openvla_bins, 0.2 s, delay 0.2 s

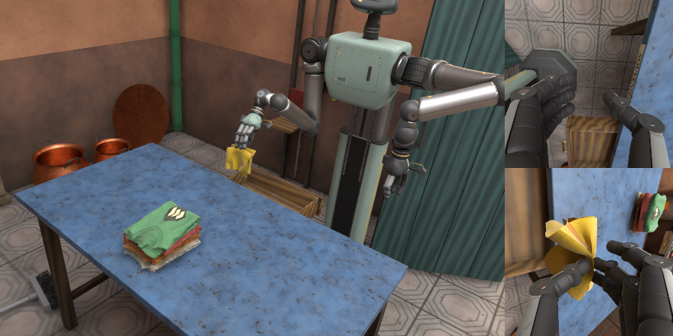R -40 -91 1706, -37 91 -17, -30 -29 -91, 1, tips 0 -7 143, 23 31 147, 0 11 148, -23 7 147. L 501 86 1463, -5 87 49, -65 35 -68, 36, tips 0 28 145, 23 -26 146, 0 -26 147, -23 -26 146. Base. Camera 1716, 6 -87 -48

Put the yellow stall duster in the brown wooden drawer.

128 128 129 128 128 128 0 128 128 128 128 128 128 128 128 128 128 128 128 128 128 128 128 128 128 73 128 128 128 128 128 128 128 128 128 128 128 128 128 128 128
